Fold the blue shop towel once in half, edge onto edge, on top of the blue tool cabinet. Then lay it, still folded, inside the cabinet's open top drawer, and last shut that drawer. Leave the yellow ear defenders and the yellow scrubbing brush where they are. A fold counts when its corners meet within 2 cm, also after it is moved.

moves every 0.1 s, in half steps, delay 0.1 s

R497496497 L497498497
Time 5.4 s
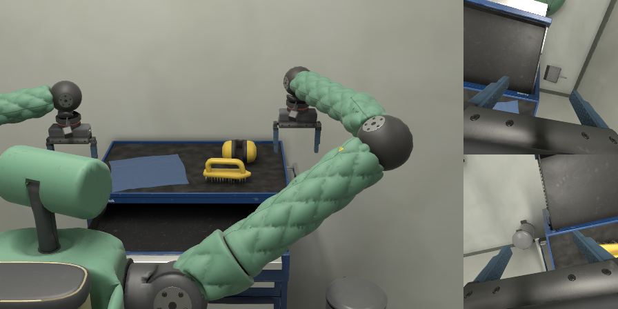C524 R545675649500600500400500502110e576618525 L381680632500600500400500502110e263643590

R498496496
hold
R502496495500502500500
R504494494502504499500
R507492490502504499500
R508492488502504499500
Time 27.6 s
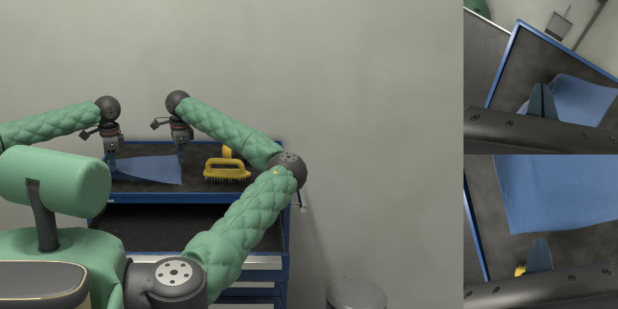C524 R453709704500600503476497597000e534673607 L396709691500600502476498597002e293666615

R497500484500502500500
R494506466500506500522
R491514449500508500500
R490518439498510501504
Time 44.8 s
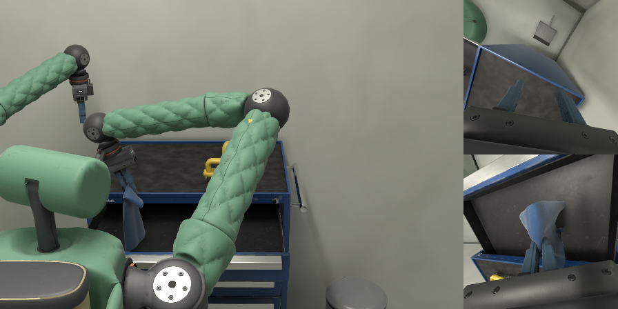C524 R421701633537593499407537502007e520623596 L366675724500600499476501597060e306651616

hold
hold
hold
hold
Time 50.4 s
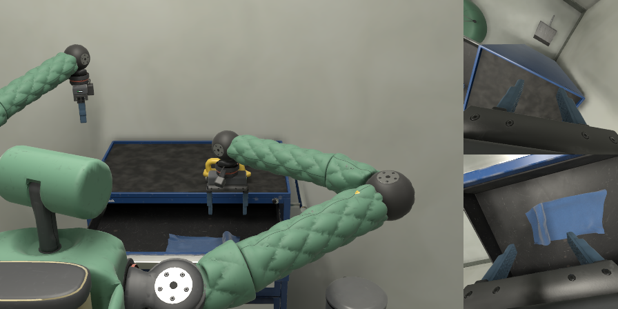C524 R493714627500600499400500502092e587658543 L367675724500600499476501597060e306651616

R475436489
R483458492
R491478495
hold
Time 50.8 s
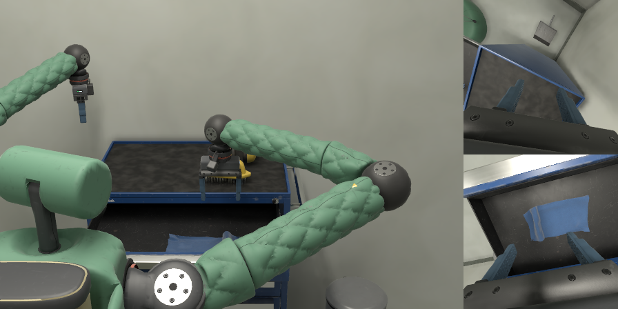C524 R488702626500600499400500502092e585652545 L367675724500600499476500597060e306651616

hold
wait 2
R497496497
R494496496
R494496496
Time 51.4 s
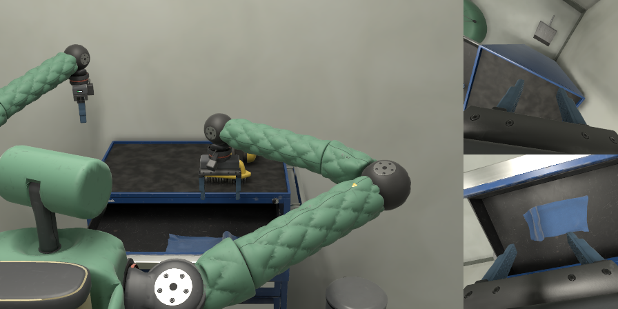C524 R488702626500600499400500502092e585652545 L367675724500600499476500597060e306651616

hold
hold
R478500484497500499493
R456506465496500500480
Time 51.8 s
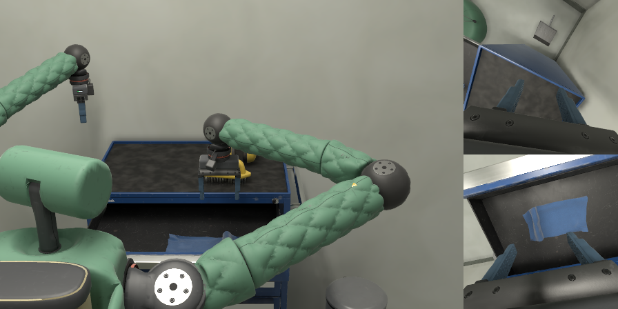C524 R487702625500600499400500502092e585652545 L367675724500600499476500597060e306651616

R431510447493500499500e475480537
R420514437489500500480e467474545
R410516430487500501500e462472552
R410516430487502501487
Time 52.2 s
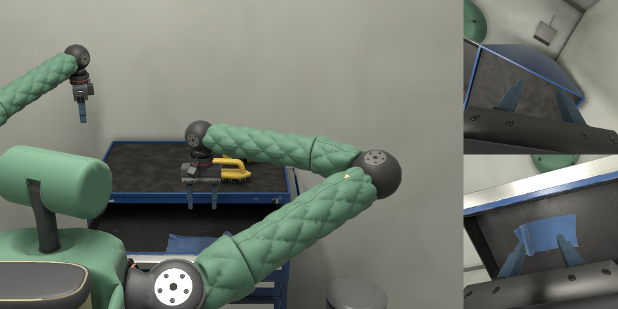C524 R473705614500600493400500502057e581648550 L367675724500600499476500597060e306651616

R408516429487500501500
R408516429487500501486
R407516427487500501500e442474567
R407516427487500501486e436472568
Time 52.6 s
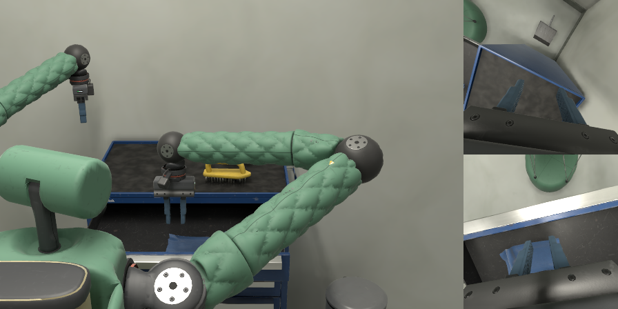C524 R455709600500599484400500502030e572643561 L367675724500600499476500597060e306651617

R407516427487500501500
R408518429487500501484
R411520432487500501500
R416528434487500501500e422492571
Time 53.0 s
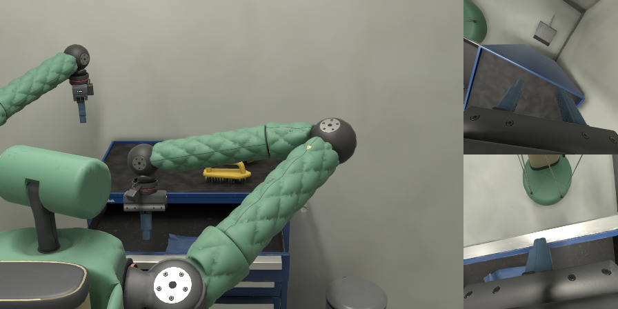C524 R436713586500597476400501502000e559636574 L366675724500600499476500597060e306651617

R438550444
R466570463
R488580477498502501500
R497580488e487546536
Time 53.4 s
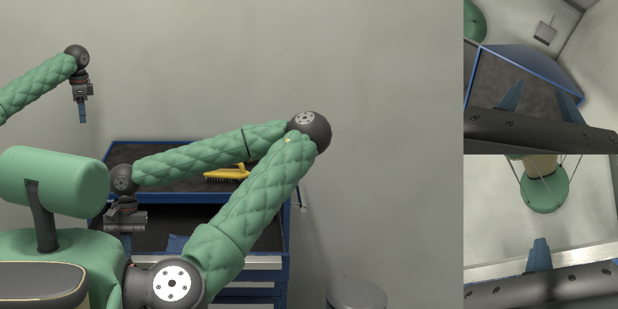C524 R425725576500596471400501502000e546636586 L366675724500600499476500597060e306651617

R499558513e492536526
R501528537
R499510553503500501500
R501502563506500499500
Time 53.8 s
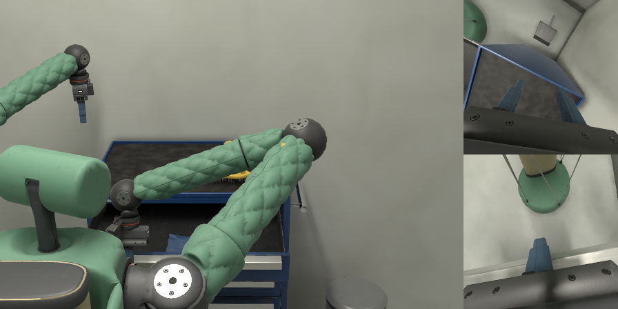C524 R425736580500596470400501502000e544642591 L367675724500600499476500597060e306651616

R500500585511500500500e496510506
R501500598513500499500e494506507
R502498608515500500500e492506508
R501498607515500500500e490506511
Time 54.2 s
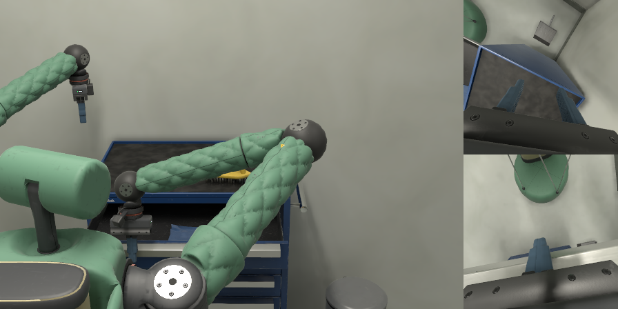C524 R425736598500597478400501502000e544644592 L367675724500600499476500597060e306651617

R502496608515500500500e489510514
R502496608515500500500e483508516
R502496604515500500500e481508517
R502496604515500500500e479510518
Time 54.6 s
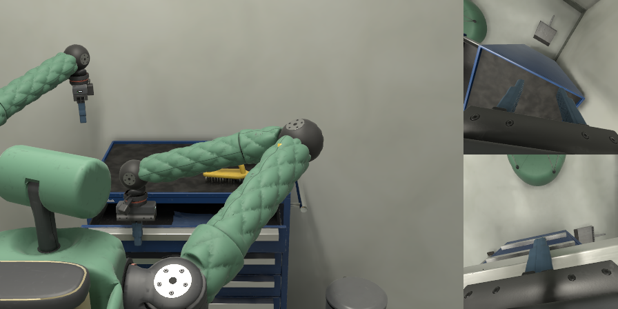C524 R426737621500599488400500502000e542644593 L367675724500600499476500597060e306651617

R501496602515500500500e477512521
R501494598513500501500e477512521
R501494582511500500500
R500496565508500499500
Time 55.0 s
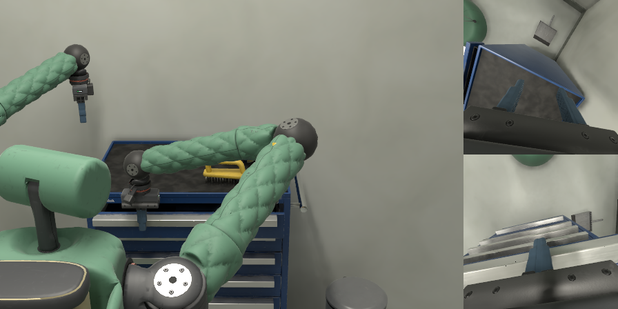C524 R426736642500600497400500502000e539644596 L366675724500600499476500597060e306651616

R500496546
R499496538
R499496533
R500496530
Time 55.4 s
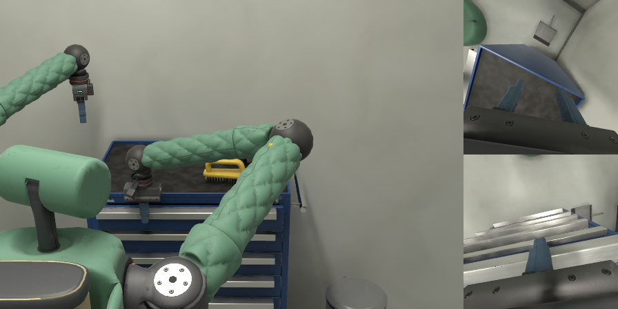C524 R427736652501600500400501502000e536645598 L366675724500600499476500597060e306651616

R499496518e486510513
Re489506509
hold
hold
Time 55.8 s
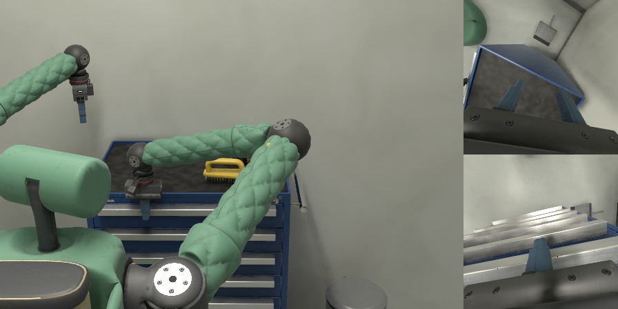C524 R427736656501600500400501502000e535646599 L366675724500600499476501597060e306651616

hold
hold
R502500499
R504500498
hold
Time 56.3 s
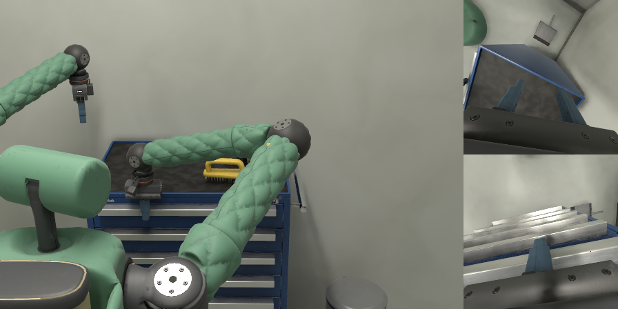C524 R427736656501600500400501502000e535646599 L366675724500600499476500597060e306651616

hold
hold
R499492478
R499484459502500499510
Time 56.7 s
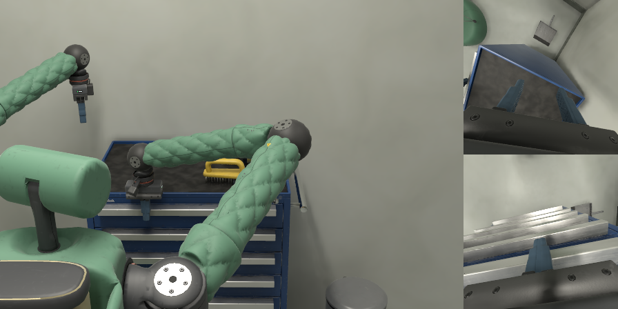C524 R427736655501600500400501502000e535646599 L366675724500600499476500597060e306651616

R499468439503500501508e511488486
R499454428501500502526e513480481
R498438426e513474479
R497428434497500499540e511472480
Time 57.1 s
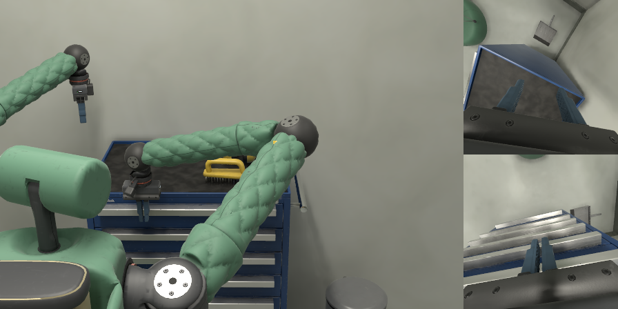C524 R427730642500600501400500502006e539642594 L366675724500600499476500597060e306651616

R498422440e510470478
R498420442500500500531e509470476
R499422444e509472476
R499434448500500500507e507478482
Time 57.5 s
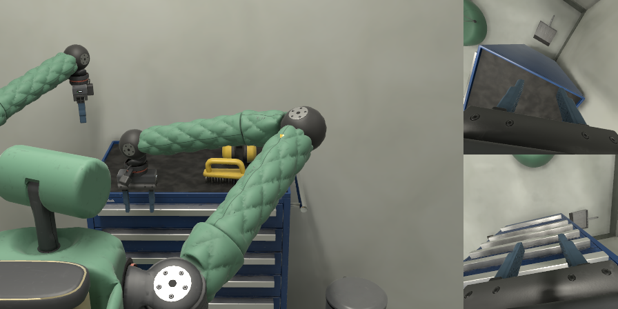C524 R427714630500600501400500502062e542633588 L366675724500600499476501597060e306651616

R498448461e501486488
R498464475
R498482486
R499492494
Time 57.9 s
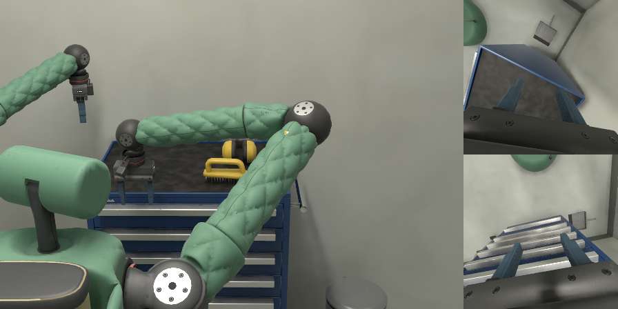C524 R427704623500600501400500502069e544628583 L366675724500600499476500597060e306651616

hold
hold
hold
hold
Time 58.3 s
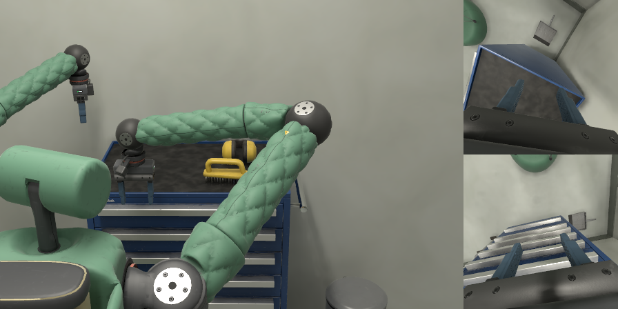C524 R427704623500600501400500502069e545628582 L367675724500600499476500597060e306651616

hold
hold
hold
hold
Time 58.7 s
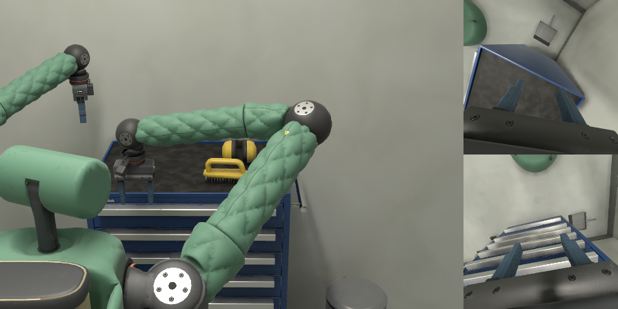C524 R427704623500600501400500502069e545628582 L367675724500600499476500597060e306651616

hold
hold
hold
hold
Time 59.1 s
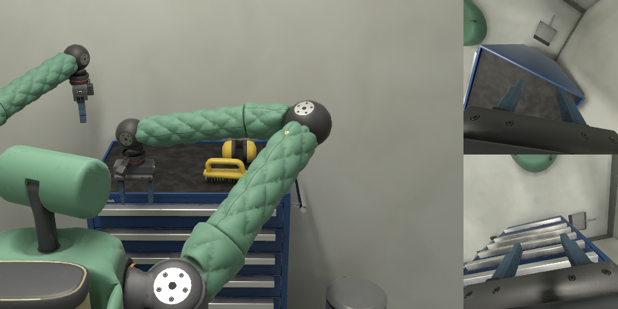C524 R427704623500600501400500502069e545628582 L367675724500600499476500597060e306651616

done
